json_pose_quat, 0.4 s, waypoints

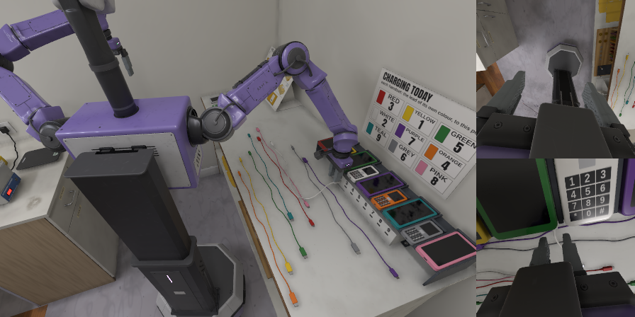R 155 -676 86, 0 -1 -100, -95 -30 0, 24. L 388 173 488, 0 0 -100, 0 -100 0, 94. Base. Camera -519 -354 828, 73 7 -67, 2 -100 -9
{"right": {"position": [0.155, -0.676, 0.086], "rotation": [0.003, 0.806, -0.592, 0.002], "gripper": 0.024}, "left": {"position": [0.388, 0.173, 0.488], "rotation": [0.000, -1.000, -0.001, 0.000], "gripper": 0.094}, "base": [0.000, 0.000, 0.000]}

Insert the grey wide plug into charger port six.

{"right": {"position": [0.103, -0.663, 0.112], "rotation": [0.000, 0.705, -0.709, -0.001], "gripper": 0.039}}
